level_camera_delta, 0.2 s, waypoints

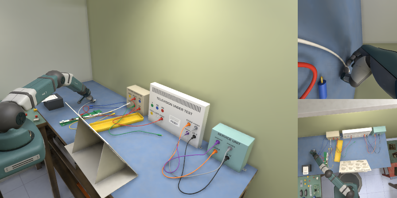R -421 719 1416, 52 78 36, -57 0 82, 1, tips 17 34 106, 19 56 108, 6 43 73. Base. Camera 720, 2 43 90, 100 -5 0

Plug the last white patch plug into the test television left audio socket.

R502495500499498500499t501513494i502489494m500500495 B500500500
